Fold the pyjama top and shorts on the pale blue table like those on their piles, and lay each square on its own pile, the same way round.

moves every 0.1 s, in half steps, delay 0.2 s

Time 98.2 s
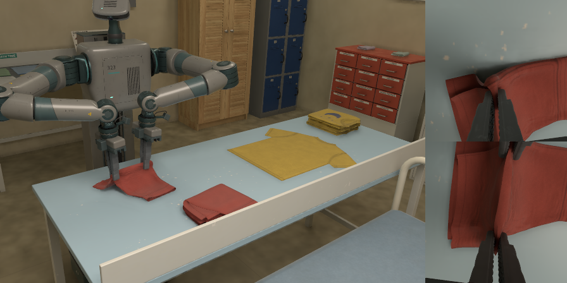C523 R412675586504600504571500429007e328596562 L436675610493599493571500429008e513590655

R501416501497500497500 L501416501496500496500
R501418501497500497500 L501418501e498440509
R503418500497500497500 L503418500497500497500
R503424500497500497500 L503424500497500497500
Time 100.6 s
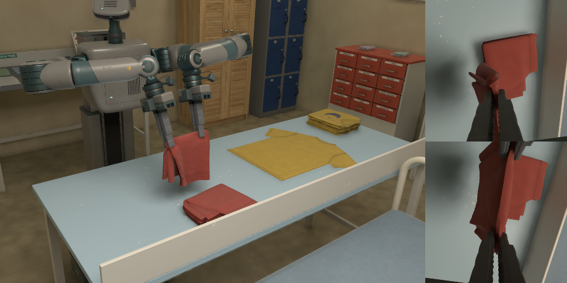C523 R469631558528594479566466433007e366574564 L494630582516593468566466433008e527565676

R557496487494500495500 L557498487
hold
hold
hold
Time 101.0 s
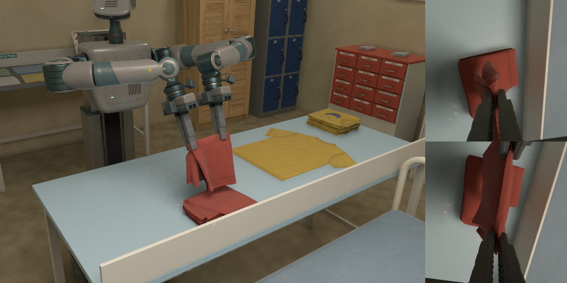C523 R487630553531592475564461434007e380574568 L511630577519591464564461434008e531568680

hold
L499498501499500499500
hold
R497498500
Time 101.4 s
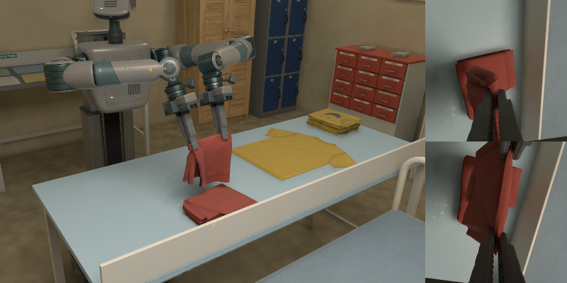C523 R487630553532591474564459434007e381574568 L512630577520591464564460434008e531568680

hold
hold
hold
hold
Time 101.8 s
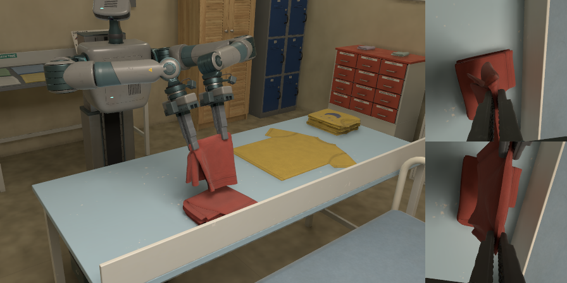C523 R487630553532591474564459434007e381574568 L512630577520591463564459435008e531568680

hold
hold
hold
hold
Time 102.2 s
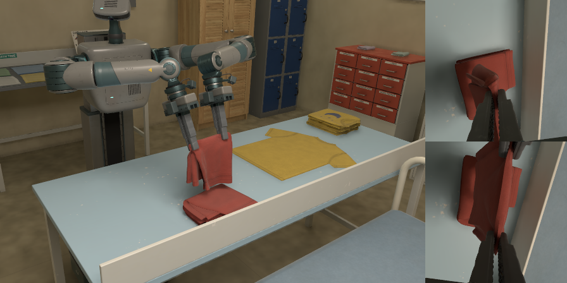C523 R487630553532591474564459434007e380575568 L512630577520591463564459435008e531568680

hold
hold
hold
hold
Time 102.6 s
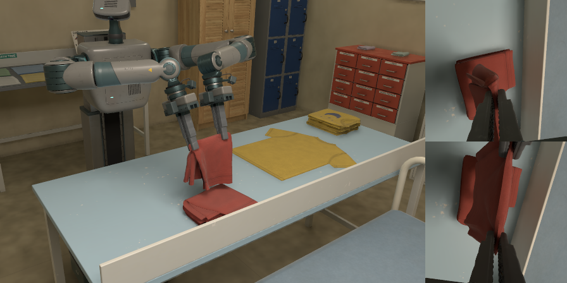C523 R487630553532591474564459434007e380575568 L512630577520591463564459435008e531568680

hold
hold
hold
hold
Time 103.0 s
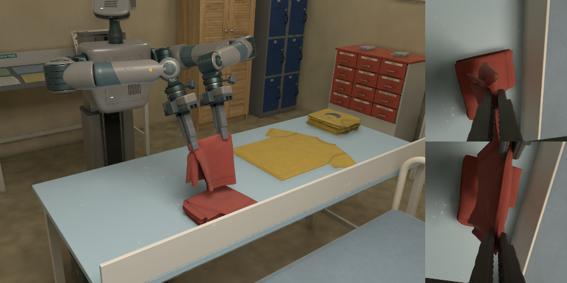C523 R487630553532591474564459434007e380575568 L512630577520591463564459435008e531568680

hold
hold
hold
hold
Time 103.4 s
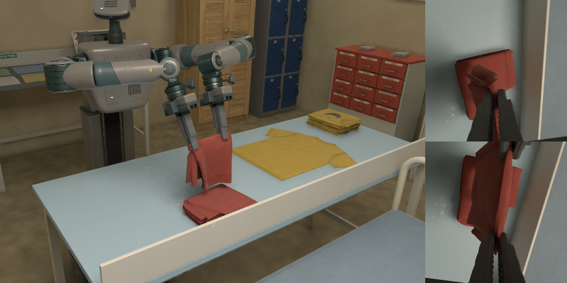C523 R487630553532591474564459434007e380575568 L512630577520591463564459435008e531568680

hold
hold
hold
hold
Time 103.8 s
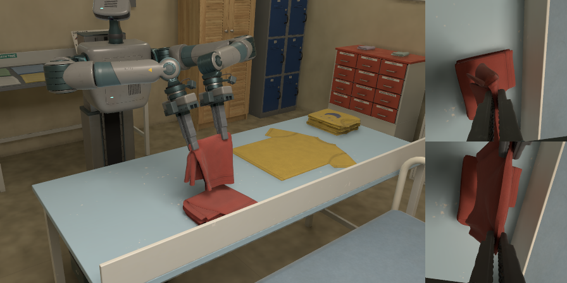C523 R487630553532591474564459434007e380575568 L512630577520591463564459435008e531568680

hold
hold
hold
hold
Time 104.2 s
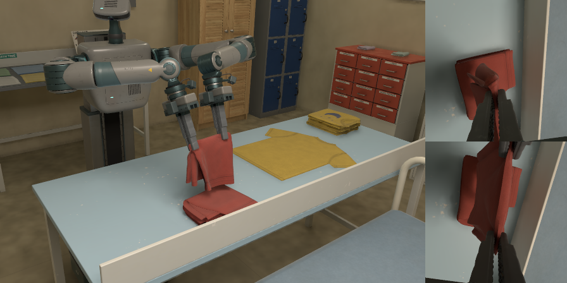C523 R487630553532591474564459434007e380575568 L512630577520591463564459435008e531568680

hold
hold
hold
hold
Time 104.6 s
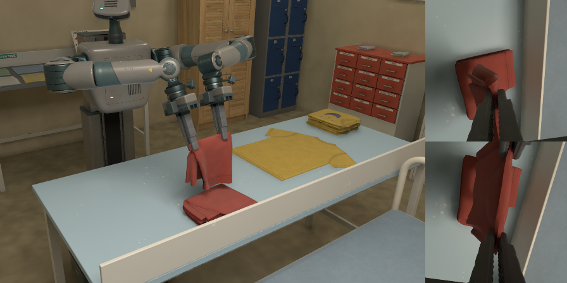C523 R487630553532591474564459434007e380575568 L512630577520591463564459435008e531568680

hold
hold
hold
hold
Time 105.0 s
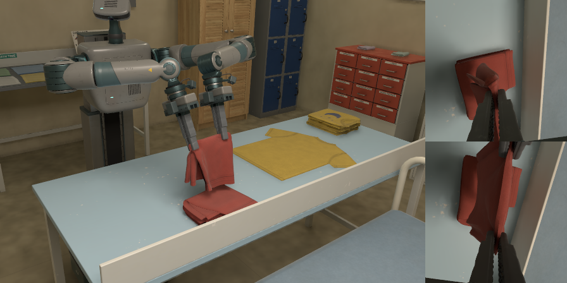C523 R487630553532591474564459434007e380575568 L512630577520591463564459435008e531568680

hold
hold
hold
hold
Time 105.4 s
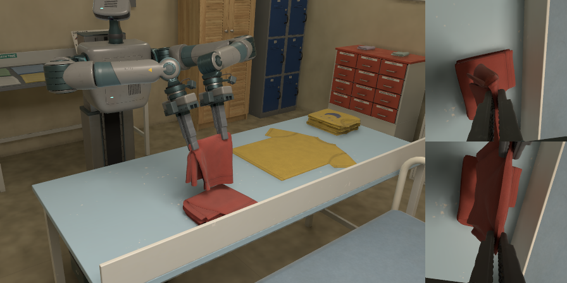C523 R487630553532591474564459434007e380575568 L512630577520591463564459435008e531568680

hold
hold
hold
hold
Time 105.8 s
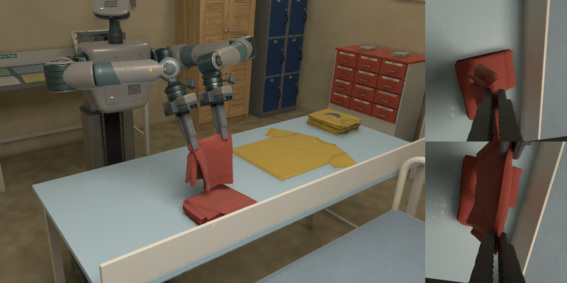C523 R487630553532591474564459434007e380575568 L512630577520591463564459435008e531568680

hold
hold
hold
hold
